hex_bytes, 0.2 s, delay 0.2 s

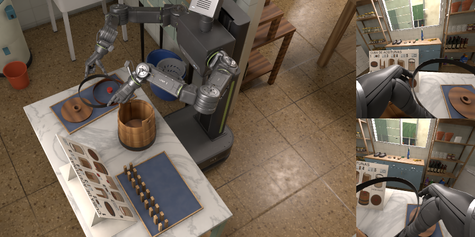R -307 1358 1182, 17 84 -52, -95 0 -32, 61, tips 12 -11 103, 13 89 104, 5 37 62, -8 34 55, -18 32 50. L -207 1356 1066, -48 84 25, 47 0 89, 62, tips 12 11 103, 12 -90 103, 5 -36 63, -9 -34 55, -18 -33 50. Base. Camera 1637, 5 82 58, 100 -6 0

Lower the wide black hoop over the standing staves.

8F76638DD7B17FA8706D580080080080080080080080080080080080080080080065780572B7C48098746DA800800800800800800800800800800800800800800800800800800
